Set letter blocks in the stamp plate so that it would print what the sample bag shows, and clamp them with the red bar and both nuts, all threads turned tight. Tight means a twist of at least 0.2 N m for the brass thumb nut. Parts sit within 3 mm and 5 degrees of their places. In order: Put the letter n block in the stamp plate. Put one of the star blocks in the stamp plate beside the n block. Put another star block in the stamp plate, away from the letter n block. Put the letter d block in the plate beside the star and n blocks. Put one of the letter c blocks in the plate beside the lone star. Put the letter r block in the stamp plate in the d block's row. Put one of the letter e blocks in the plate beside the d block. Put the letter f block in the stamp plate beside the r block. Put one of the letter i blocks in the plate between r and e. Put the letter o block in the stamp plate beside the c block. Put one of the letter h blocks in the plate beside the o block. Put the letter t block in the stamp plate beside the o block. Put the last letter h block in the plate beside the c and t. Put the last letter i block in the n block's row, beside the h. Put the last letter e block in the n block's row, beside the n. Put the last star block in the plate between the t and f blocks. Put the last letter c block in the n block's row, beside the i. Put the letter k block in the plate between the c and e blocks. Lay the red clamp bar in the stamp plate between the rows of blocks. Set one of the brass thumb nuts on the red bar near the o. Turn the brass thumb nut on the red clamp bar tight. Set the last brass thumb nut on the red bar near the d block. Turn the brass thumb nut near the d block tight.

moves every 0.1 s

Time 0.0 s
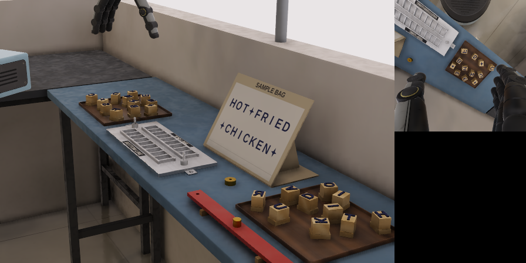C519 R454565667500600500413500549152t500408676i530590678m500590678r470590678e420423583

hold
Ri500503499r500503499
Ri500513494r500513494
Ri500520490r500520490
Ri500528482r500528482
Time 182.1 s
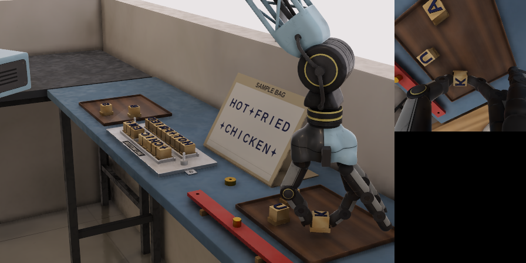C519 R564620490504600500599496489024t500475675i530608669m500522678r470608670e483472521

R498472502i500493504r500497502
R490475513i500492504r500501499
R480481526i500493504r500500499
R470486539
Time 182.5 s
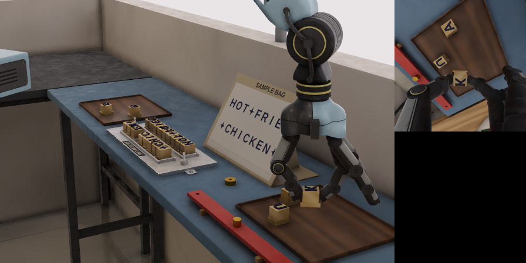C519 R558610498504600500599496489024t500475675i530600674m500522678r470606671e477463525

R463488547i500495502r500496502
R458490554i500497501r500493504
R455492557
R455493558i500498501r500495503
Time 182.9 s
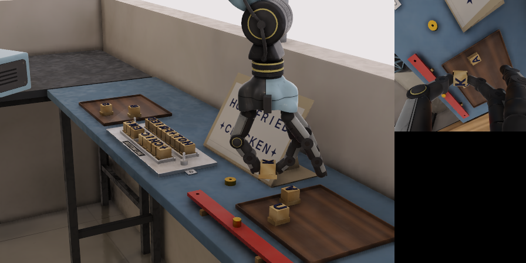C519 R539606521505600500599495489024t500475675i530596676m500522678r470600675e468449537

R455494557
R455496558
R454497558
R455497558
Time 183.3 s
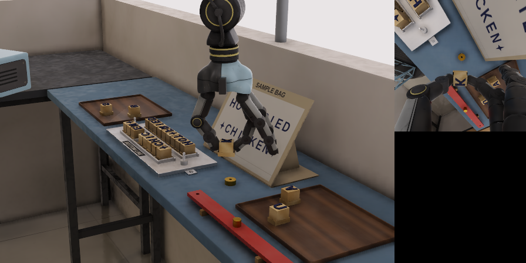C519 R520605545505600500599495489024t500475675i530595676m500522678r470598676e457439552

R455498557500499501500
R455499557500497501500
R455500557500493501500
R455501557500487501500
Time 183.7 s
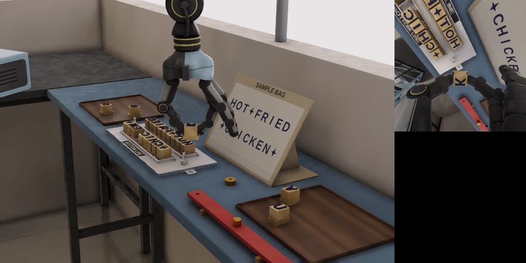C519 R503604567505600500600495494024t500475675i530595676m500522678r470598676e447432566

R455502557500482501500
R455503558500478501500
R455505557500476501500
R459507552501477500500
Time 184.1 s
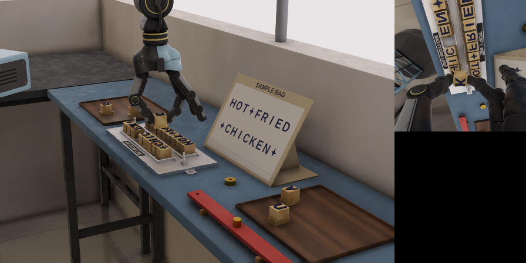C519 R483606591504600500597496525024t500475675i530595676m500522678r470598676e438430578

R464508546501479500500
R471510536501485501500
R479511528501491501500
R489510515500496501500
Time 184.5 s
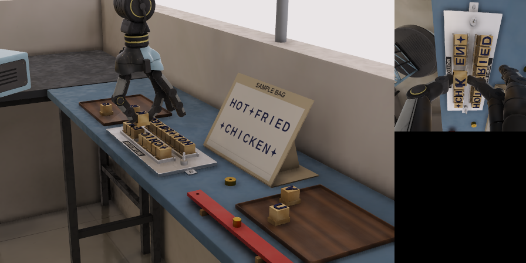C519 R469611609504600501588496548024t500475675i530595676m500522678r470598676e434432587

R497508505
R500505500501500500500
hold
hold
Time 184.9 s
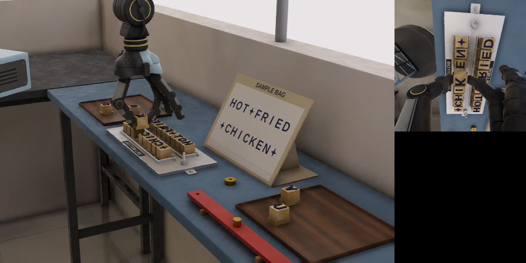C519 R469612609504600502588496548024t500475675i530595676m500522678r470598676e436433589

hold
hold
hold
R501503499497500500500
R502505499495500499500
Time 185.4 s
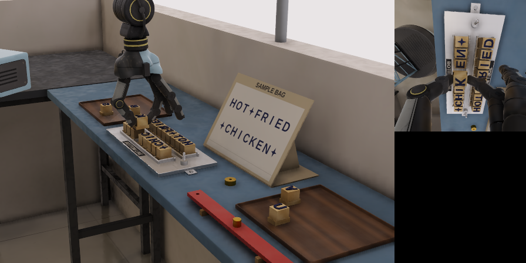C519 R469613609503600500588497548024t500475675i530595676m500522678r470598676e436434591

R501511500496500499500
R500515499
R501515499
R500512500
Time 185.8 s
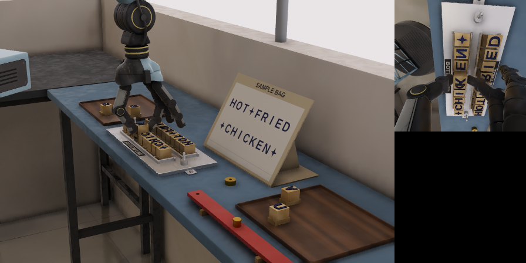C519 R470618608504600497588498548024t500475675i530595676m500522678r470598676e437438597

R499509500
R500507500
R501506500
R500506499
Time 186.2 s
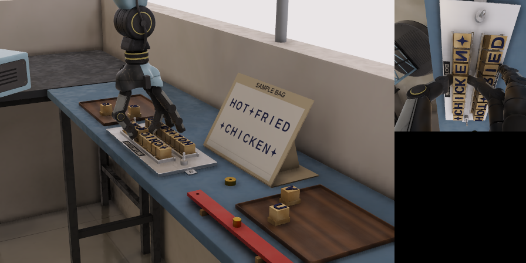C519 R469621609504600497588498548024t500475675i530595676m500522678r470598676e440441599

R500506499
hold
Rm500482494r500500499
hold
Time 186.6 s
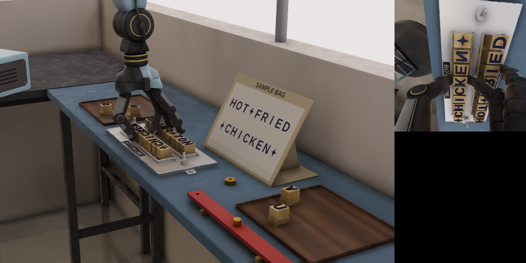C519 R469622609505600498588497548024t500475675i530595676m500522678r470598676e440441599

hold
Rr500497501
hold
hold
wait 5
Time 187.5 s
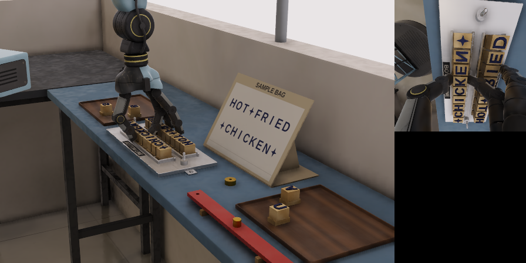C519 R469623609505600497588497548024t500475675i530595676m500522678r470595676e440442599

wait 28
Rt500509497m500487496
R500500499t500503499m500495499
Rt500499500m500501500
hold
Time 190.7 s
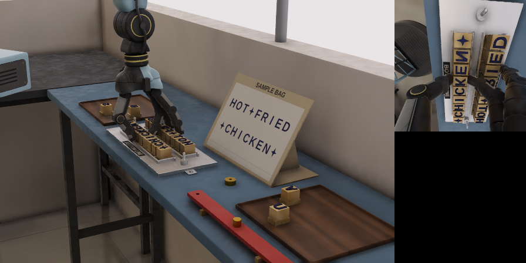C519 R469623608505600497588497548025t500474675i530595676m500523678r470595676e441441599

Rt500499500m500501500
Rt500499500m500501500
Rt500497500m500503500
R500499500t500496500m500504500
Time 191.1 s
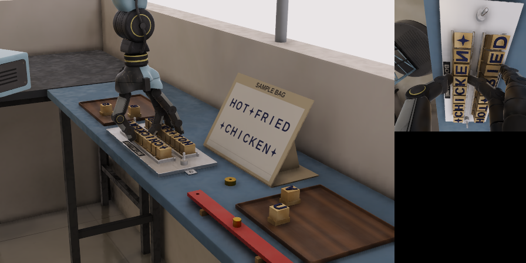C519 R469623608505600497588497548028t500472676i530595676m500524678r470595676e440441599

R501497500t500497500
R501494500t500499500m500504500
R500486500t500501500
R500479499500499500500i500530480m500499500r500530481
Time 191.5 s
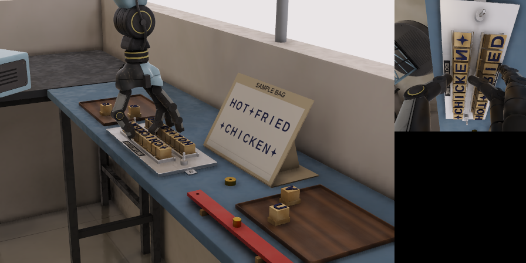C519 R469621608504600497588498548035t500470676i530595676m500528678r470595676e438439598

R502478495500497500500t500505500m500496500
R505482488500495500500
R511488477500491501500m500495500
R516492466500488501500t500506498i500501500m500491497r500501499
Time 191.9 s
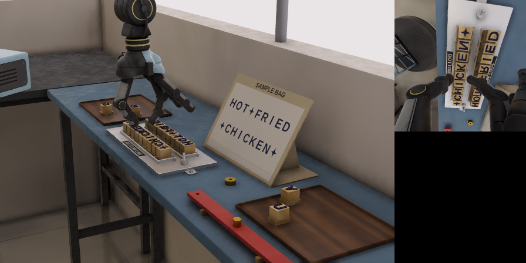C519 R472612603505600498583497555027t500474676i530623657m500524678r470624658e435433589

R522496455500486501500t500501500i500501499m500499500r500501499e517497464
R525499449500485501500t500503499i500500501m500496499e518499464
R526500445500485501500t500498501m500503502e518501464
R526500444500485501500i500503497e517502465
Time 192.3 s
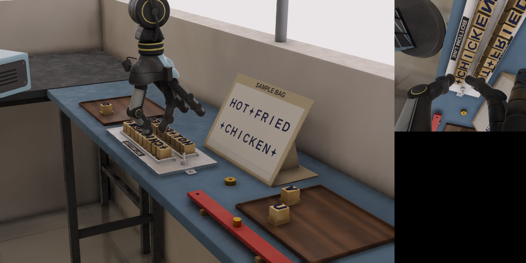C519 R482611582504600499569498572020t500476675i530623658m500520677r470624657e443432573

R526500445500484500500t500499501i500502498m500502501e516502467
R525500445500484500500i500501499e515503469
R525500445500485501500e514505471
R526500446500485501500e513506474
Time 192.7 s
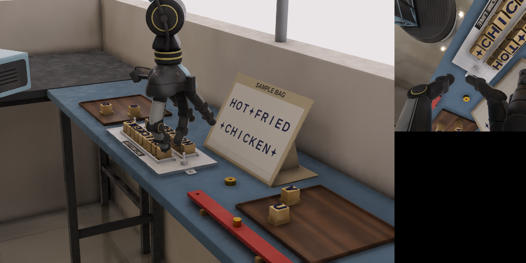C519 R493611558503600500551498586023t500475676i530625657m500522678r470625657e450434558

R526500445500485500500e513507474
R526500445499484500500e512508468
R527500443499484500500e512509462
R528500441500484500500e512510459
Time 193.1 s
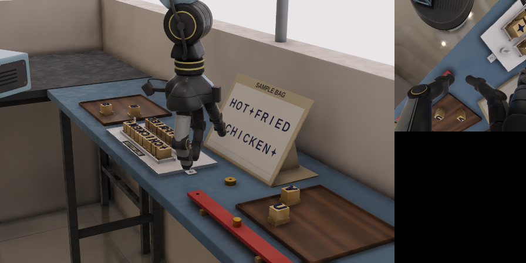C519 R505611534502600500529499596023t500475676i530625657m500522678r470625657e455437544

R529500439500483500500e511512457
R529500437499482500500e510514457
R530500437499482500500
R527501444499484500500
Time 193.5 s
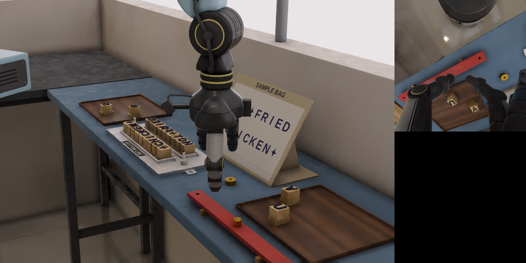C519 R518611508501600501502499600023t500475676i530625657m500522678r470625657e460443525

R522504454499485500500
R515507468499488500500
R509510480500492500500
R505511490
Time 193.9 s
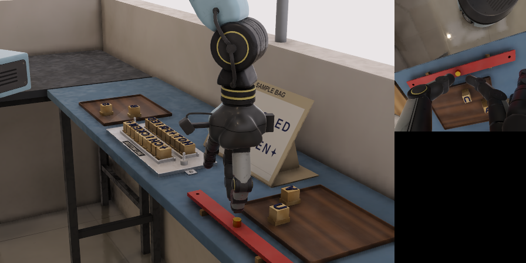C519 R525613493500600500484499599023t500475676i530625657m500522678r470625657e463449514

R502509496
R500506500499500499500
hold
R499501501500500500500
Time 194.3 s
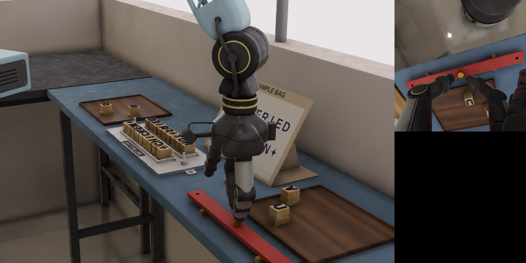C519 R526616492500600500483500599023t500475676i530625657m500522678r470625657e465451513

hold
hold
hold
R500501501
R501503502
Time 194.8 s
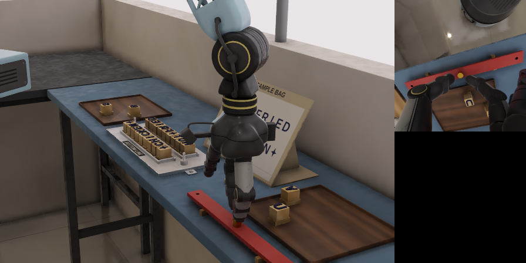C519 R525617492500600500483500599023t500475676i530625657m500522678r470625657e465451513

R501505502
R501505501
R500505500
R500506500
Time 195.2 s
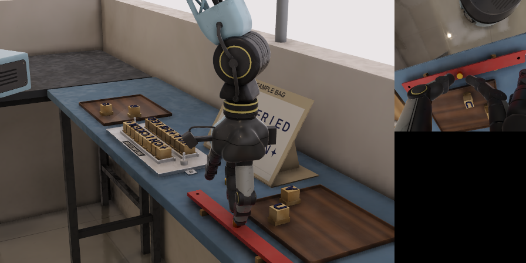C519 R526619492500600500483500599023t500475676i530625657m500522678r470625657e466453513

R500506500
R500505500
R500505500
R500505500
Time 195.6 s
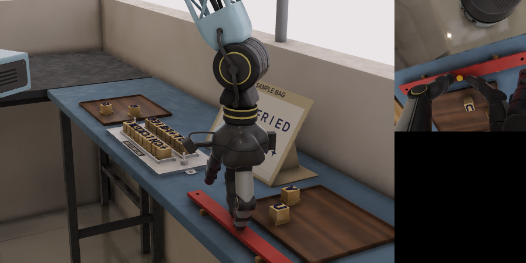C519 R526621492500600500483500599023t500475676i530625657m500522678r470625657e468454512

R500506500
R499506500
R500500501
hold
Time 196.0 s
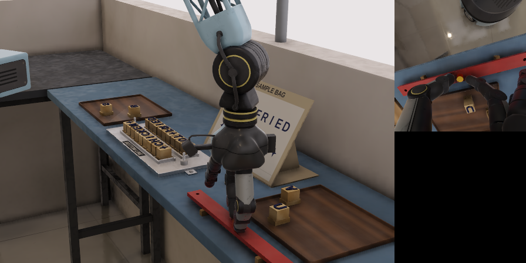C519 R526622492500600500483500599023t500476676i530625657m500522678r470625657e468455512

R500500500
hold
R499500500
hold
hold
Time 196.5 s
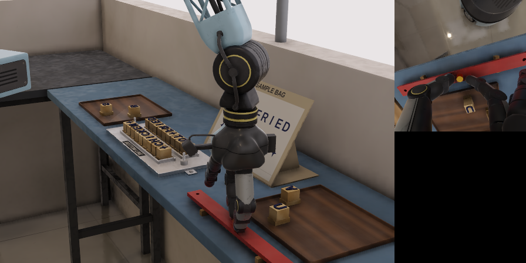C519 R526622492500600500483500599023t500476676i530625657m500522678r470625657e468455512

R500501500
R500502500t500501500m500498500
Rt500505500m500495500
hold
R499502501m500495500
Rt500505500m500495500
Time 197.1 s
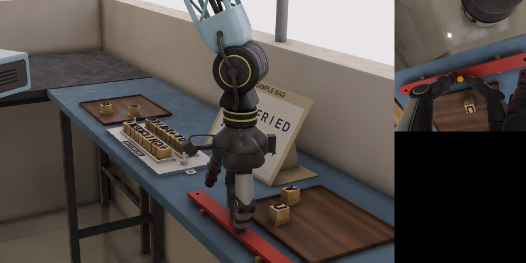C519 R526622492500600500483500599016t500478676i530625657m500518678r470625657e468455512

Rt500505500m500495500
Rt500502500m500499500
Rt500509497i500497503m500486494r500498502
Rt500518492i500493506m500472486r500494505
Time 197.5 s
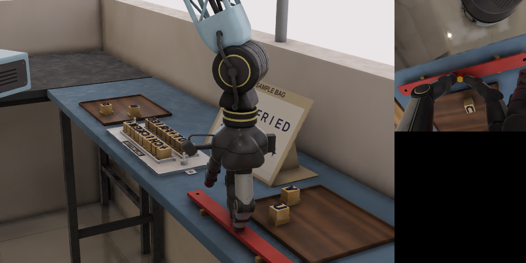C519 R526622492500600500483500599011t500481676i530624658m500515678r470624658e468455512

Rt500525487i500493506m500462477r500493506
Ri500493506m500463479r500492506
Rt500525488i500492506m500463479r500492506
Ri500492506r500492506
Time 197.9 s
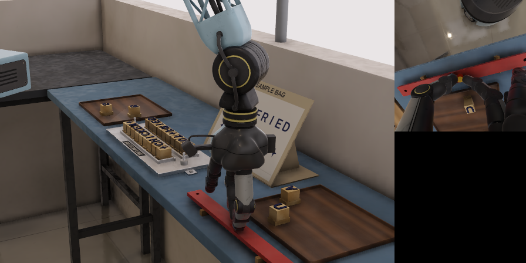C519 R526622492500600500483500599008t500482675i530615665m500514677r470614665e468455512

R500499501t500524489i500492506r500492505
R500497501i500492505r500492505
R500492500r500492505
R500488500i500497502r500492505
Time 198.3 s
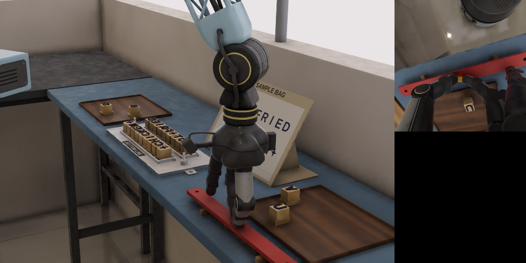C519 R526621492500600500483500599008t500482675i530605672m500514677r470605671e467454512

R500483500i500496502r500492505
R500479501
R498480504i500498501r500497501
R496485508i500497501
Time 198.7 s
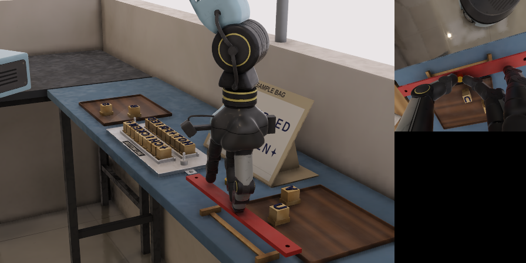C519 R526614493500600500483500599008t500482675i530602673m500514677r470599675e463449514

R493490517
R491493525i500497502r500497501
R486495536i500496502
R483498543
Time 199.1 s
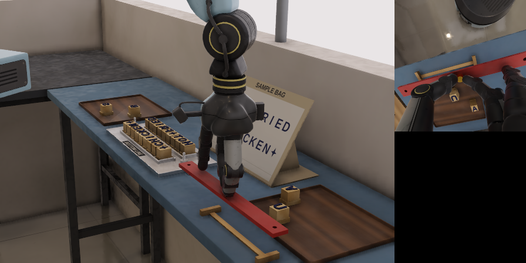C519 R520611506500600500483500599008t500482675i530599675m500514677r470596676e460445520

R482499546i500499500
R482499546i500499500
R482499545i500498500
R482499546
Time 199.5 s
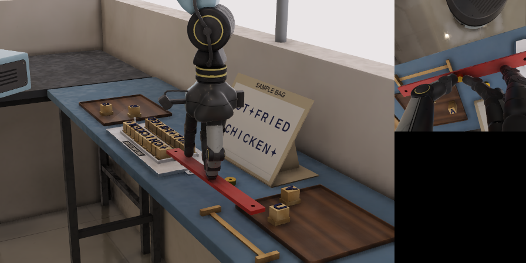C519 R512611525500600500483500599008t500482675i530596676m500514677r470595676e458440531

R482499546
R482499546
R481499545
R481499545
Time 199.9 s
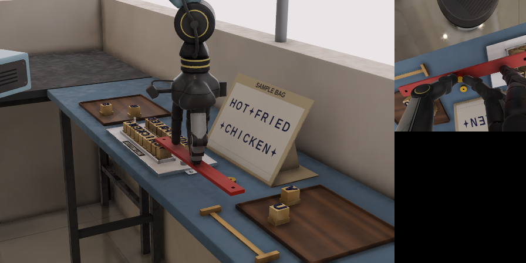C519 R505611545500600500484500599008t500482675i530595676m500514677r470595676e456437544

R482499546e493495534
R482499546e492496534
R482499546e491497531
R482499545e490497530
